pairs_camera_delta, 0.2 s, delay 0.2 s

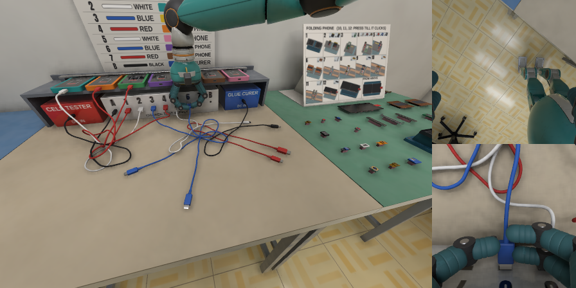R -90 -123 498, -1 77 64, -96 17 -22, 7, tips 0 -12 129, 12 10 130, -12 15 131. L -401 -83 -270, 0 78 63, 70 -45 56, 126, tips 0 75 145, 12 -74 147, -12 -74 147. Base. Head -46 39. Camera 256, 0 -78 -63

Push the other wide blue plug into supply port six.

R: position x=-1 y=-5 z=+7 rotation rx=+0.1 ry=+0.1 rz=+0.0 grip=-7 thumb thumb_x=+0 thumb_y=+15 thumb_z=-10 index index_x=+0 index_y=-11 index_z=-6 middle middle_x=+0 middle_y=-16 middle_z=-9 | L: position x=+0 y=+0 z=+0 | base forward=+0 left=+0 turn_left=+0.0 | head pan=+0.1 tilt=+0.0
